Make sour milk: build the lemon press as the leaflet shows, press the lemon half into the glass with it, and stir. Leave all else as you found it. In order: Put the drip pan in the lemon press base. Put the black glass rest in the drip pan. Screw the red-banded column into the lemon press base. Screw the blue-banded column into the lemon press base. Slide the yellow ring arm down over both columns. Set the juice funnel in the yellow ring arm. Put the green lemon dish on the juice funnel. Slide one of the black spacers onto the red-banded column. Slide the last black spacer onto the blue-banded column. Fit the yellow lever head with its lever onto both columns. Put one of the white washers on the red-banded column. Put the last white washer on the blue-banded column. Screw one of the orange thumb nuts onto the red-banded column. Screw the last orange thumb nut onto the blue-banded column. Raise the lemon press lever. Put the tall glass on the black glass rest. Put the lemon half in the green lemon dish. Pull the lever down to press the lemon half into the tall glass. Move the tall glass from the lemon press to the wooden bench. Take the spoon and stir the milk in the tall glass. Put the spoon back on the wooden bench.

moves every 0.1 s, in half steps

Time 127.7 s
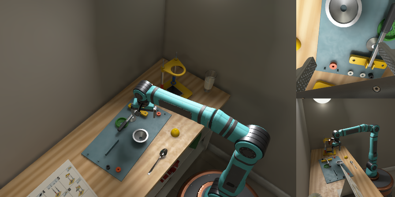C551 R489799456499600505401499512110

R464602401489488498500
R475588425490492500500
R483568448
R493540473
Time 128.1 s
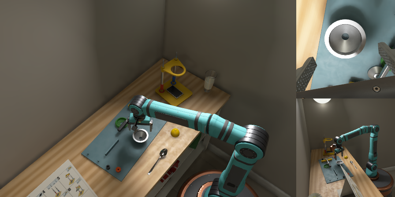C551 R485814444500600501400500507110

R498518488498500500500
hold
hold
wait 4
R504496501
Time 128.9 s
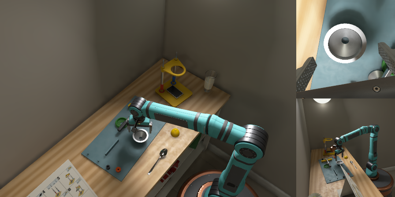C551 R485815443500600500400500507110

hold
hold
hold
hold
R504516499
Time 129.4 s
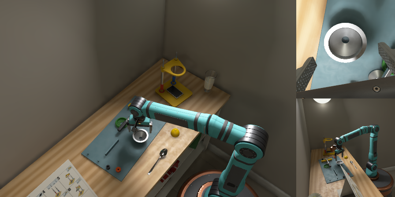C551 R485815443500600500400500507110

R504536499
R504552499
R502554500
R502548500
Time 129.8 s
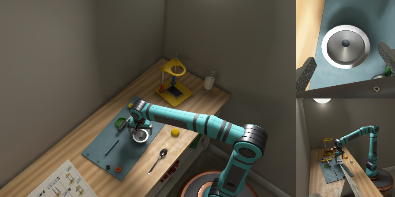C551 R485822443500600500400500507110

R502538500
R502522500
R504510499
hold
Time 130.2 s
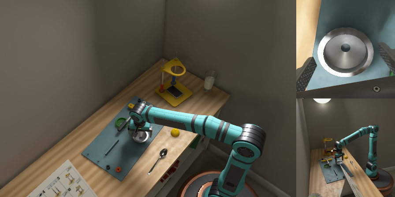C551 R485828443500600500400500507110

hold
hold
R502496500500500500470
hold
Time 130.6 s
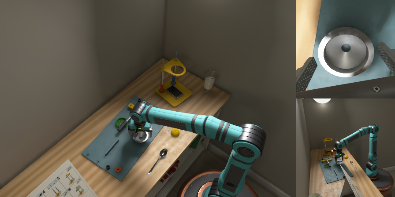C551 R485828443500600500400500507097

hold
R502498500
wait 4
R502476500
R502454502
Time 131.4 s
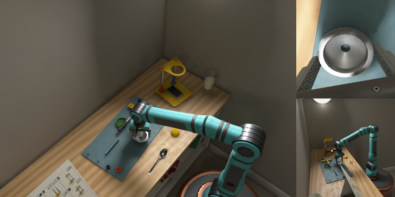C551 R485827443500600500400500507093

R507432507
R513420518500502500500
R526414546500508498500
R541408574499516496500
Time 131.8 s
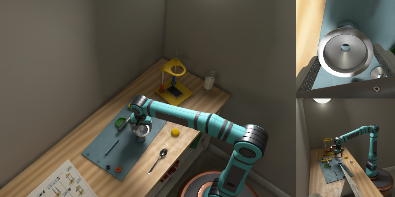C551 R487814448501600500400501510093

R554406598499524494500
R564404611499528494500
R567406616501528494500
R571408620501528494500
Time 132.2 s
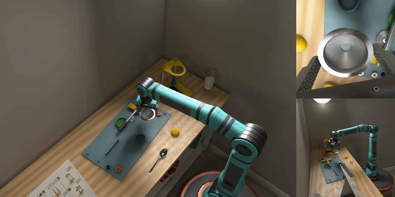C551 R497799466504600499403504525093

R574412621501530494500
R576416623501530494500
R578418622503530495500
R578422622504530497500
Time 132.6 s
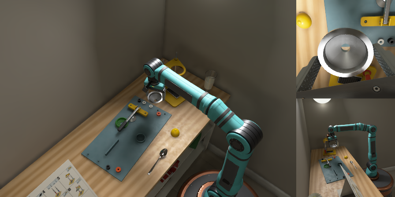C551 R509785487506600498409507541093

R580424622504530497500
R582426622502532500500
R584432623502532502500
R589438625505534503500
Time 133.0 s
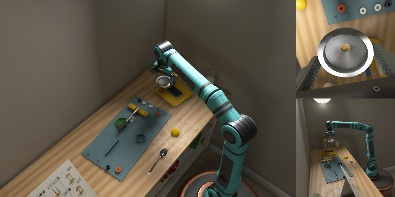C551 R522774507505600498418506557093

R591446626505534503500
R593456624505534505500
R590478618503532506500
R581500604503528506500
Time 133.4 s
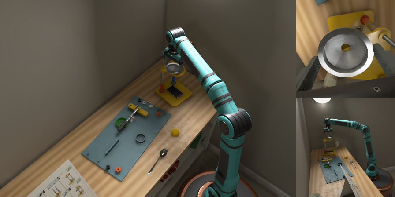C551 R537768528502600499430502572093

R562524575503518504500
R538538544
R518532519502502502500
hold
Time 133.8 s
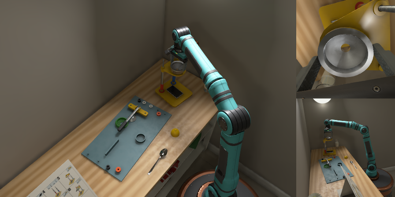C551 R543773536500600500435500576093

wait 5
R499496496
hold
hold
R500498498
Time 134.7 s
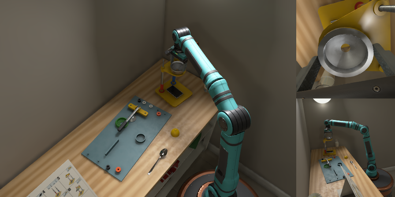C551 R543774536500600500435500576093

R500502498
R500504498
R500506498
R500506498
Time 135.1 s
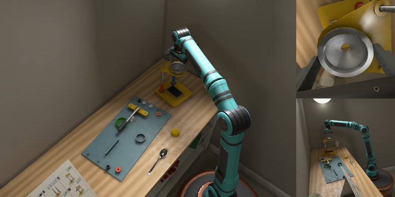C551 R543775536500600500435500576093

R500508498
R500508498
R500506498
R500506498
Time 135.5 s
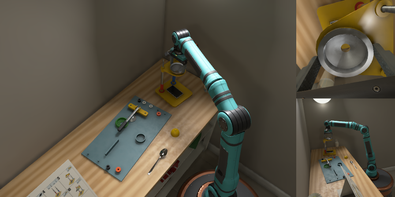C551 R543777536500600500435500576093

R500506498
R502508498
R502508498
R502506498
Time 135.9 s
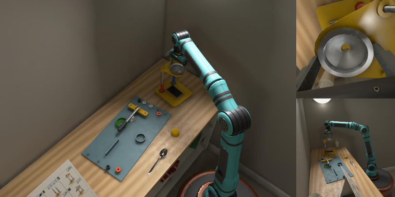C551 R543779536500600500435500576093

hold
R500500498498500500500
hold
hold
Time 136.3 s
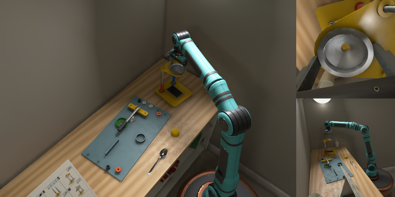C551 R543779536500600500435500576093

hold
R500496498500500500500
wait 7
R500498498500500500513
hold
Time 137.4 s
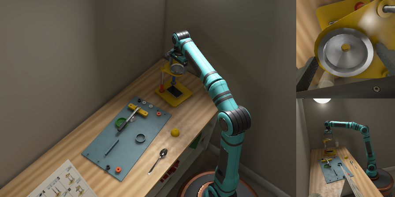C551 R543779536500600500435500576106

hold
hold
R502492498
R501472496
R499448496500500500482
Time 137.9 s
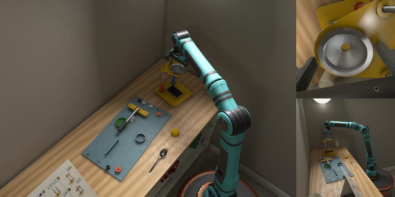C551 R543778536500600500435500576106

R492418491
R481400483502498498500
R451396462507484495500
R420408439511466492500
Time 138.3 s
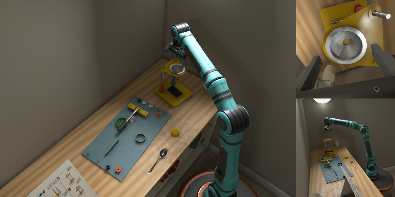C551 R540764534501600501433500574088

R390442416512442490500
R376476404510422488500
R369514401506412487500
R369538403504408487500
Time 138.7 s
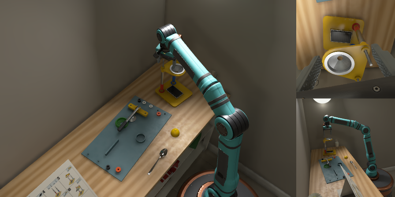C551 R521757519506599509410501543088

R370558405500410488500
R374570406498414490500
R376582408494418491500
R381592411493420493500
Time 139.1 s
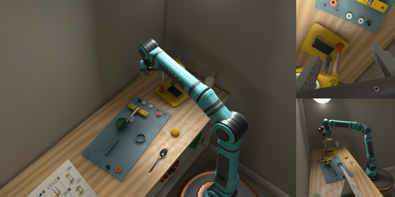C551 R499768504508599512401508494088

R386600414491422495500
R388606418489424498500
R391610420488428500500
R393616421486432500500
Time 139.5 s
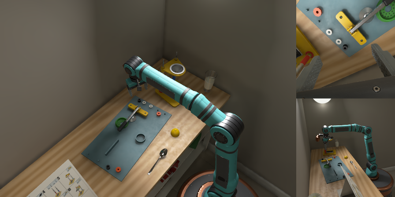C551 R480785490506599510413510451088

R398620424486434502500
R402626428487438504500
R409626433487450506500
R419622441489464506500
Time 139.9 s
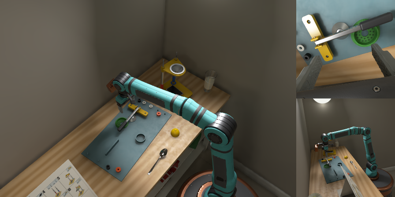C551 R463806478503600504436505423088

R438606456491480506500
R458582471
R481546485
R495520493498500502500
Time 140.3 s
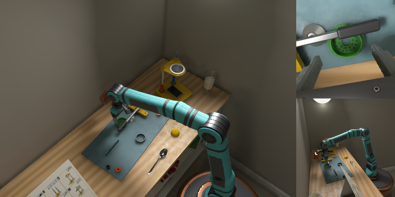C551 R454821471501600500444501417088

hold
hold
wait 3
R504496501
hold
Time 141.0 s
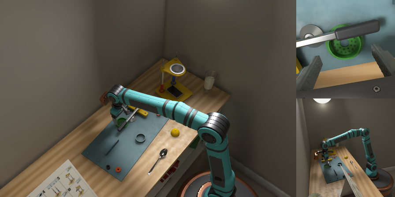C551 R454822471500600500444500417088

hold
hold
R502500500
R504516499
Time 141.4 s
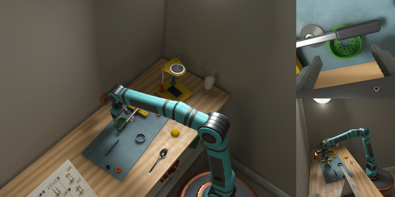C551 R454822471500600500444500417088

R504534499
R504548499
R504554499
R504548499
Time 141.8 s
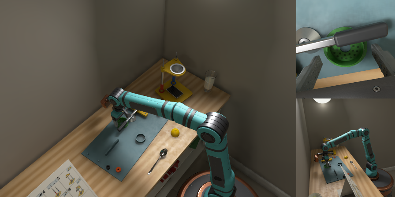C551 R455830471500600500444500417088

R504536499
R502522500
R502508500
hold
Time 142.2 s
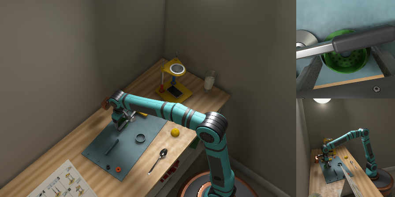C551 R455834471500600500444500417088

hold
R502496500500500500470
hold
hold
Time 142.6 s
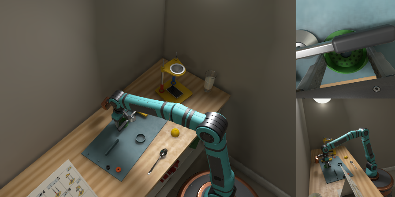C551 R455834472500600500444500417070

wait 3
R497494509
R491490518
R483490529
R479490532
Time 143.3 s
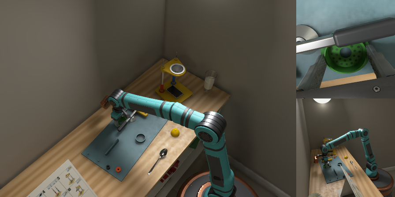C551 R453834474500600500444500417070

R482482527
R489468518
R497456507
R502448502
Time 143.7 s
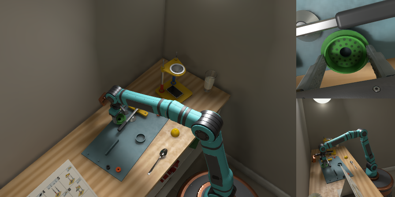C551 R451830478500600500444500417070

R511440502
R523428504500500502500
R551408513503504504500
R579392521505510505500
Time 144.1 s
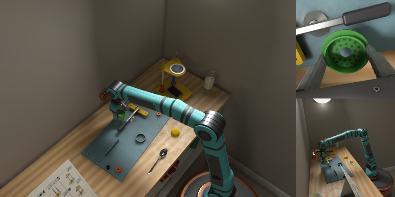C551 R453820479500600500443500418070

R605386533505514505500
R619388540505516507500
R626394547505516505500
R629398551505518505500
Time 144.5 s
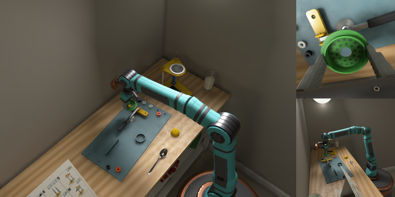C551 R472801485496600503436500423070

R629402555505518505500
R630406561505518505500
R631410567503518504500
R632414570502520502500
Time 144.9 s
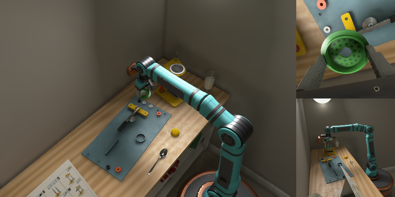C551 R493786495493600506429499430070

R633418576500520500500
R632422581500522500500
R631426587498522498500
R628432594495522497500
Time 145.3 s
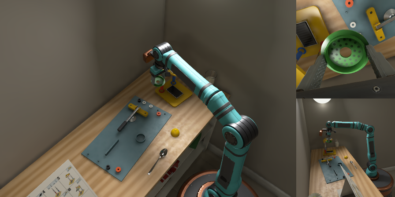C551 R514773508493600506421498439070

R625442600493522495500
R622454607493524493500
R612478606492524491500
R597504601492522491500
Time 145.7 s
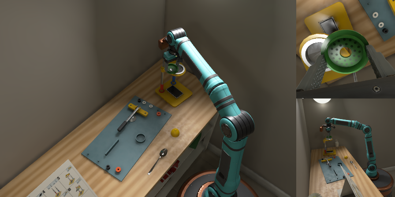C551 R534765525496600502413498450070

R566530578495516493500
R539544548497508494500
R516536522
R505520507500500498500
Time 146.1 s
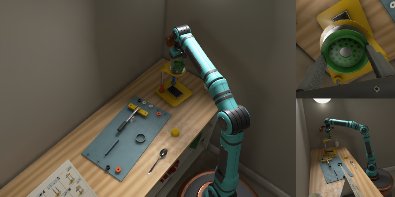C551 R543771536500600500410500457070

hold
hold
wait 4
R499496496
hold
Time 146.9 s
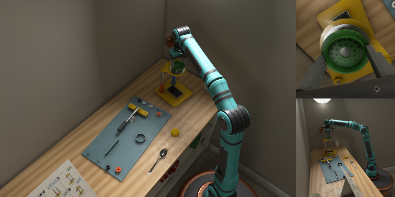C551 R543772536500600500410500457070

R499496494
R499496496
hold
hold
R500498498
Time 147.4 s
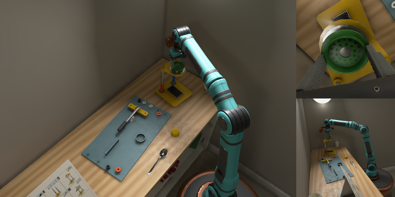C551 R543772536500600500410500457070

R500500498
R500504498
R500506498
R500506498
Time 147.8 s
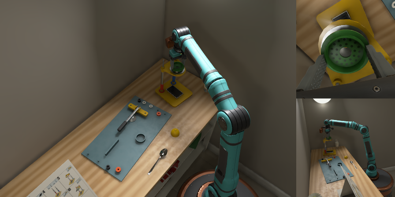C551 R543773536500600499410500457070

R500506498
R500506498
R502508498
R502510498
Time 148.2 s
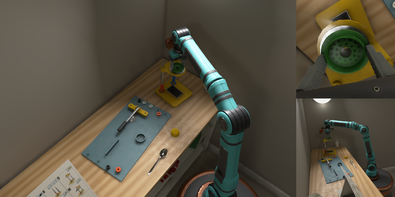C551 R543775536500600500410500457070

R502510498
R500508498
R500504498
hold
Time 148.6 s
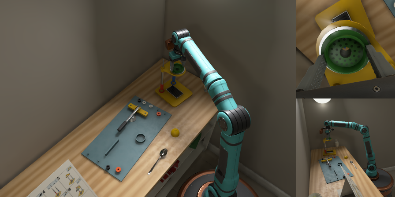C551 R543777536500600500410500457070

hold
R502500498500500498514
hold
hold
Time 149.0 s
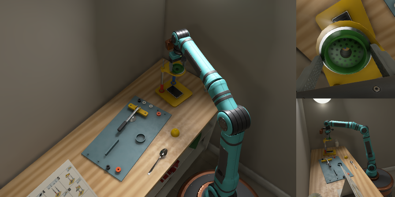C551 R543777536501600499410500457084

R500498498
R500492498
R500472498
R499450494500500500460
R488442480498500498460
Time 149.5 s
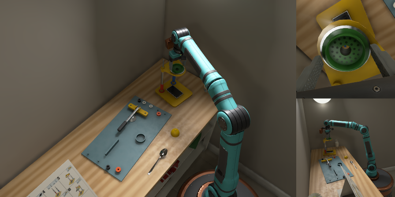C551 R543774536501600499410501457076

R473450462497498496462
R445472428495492493500
R423492398492484489500
R407512376492474487500
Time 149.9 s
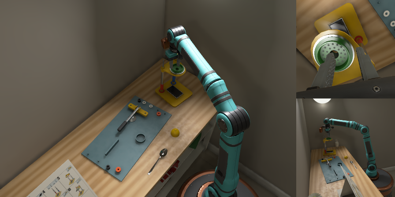C551 R536768527504600497412502453038

R402524367490468488500
R399534363490464490500
R399538363488464492500
R399542363489464494500
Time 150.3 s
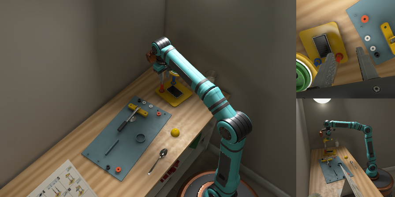C551 R519773504512599493423506437038

R399542363489464496500
R401544363491466497500
R401548363492466501500
R401550363492466503500
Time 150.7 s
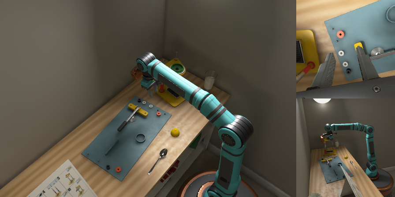C551 R502781482517598492437504422038

R401550365492466503500
R401552365493468505500
R402554367493468507500
R402556367495468509500
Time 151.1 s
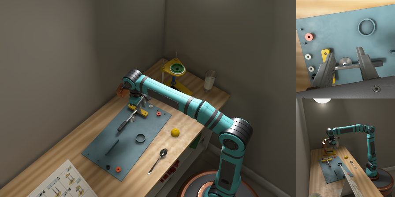C551 R486790459517598492453500412038

R402556367497468509500
R404558366498468511500
R404560366498470513500
R404562368500470512500
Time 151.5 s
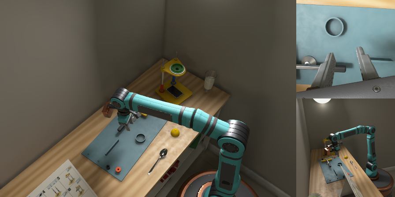C551 R470799437514599494471498404038

R404562368500470514500
R404564368502472514500
R406568370503474516500
R409570374505480515500
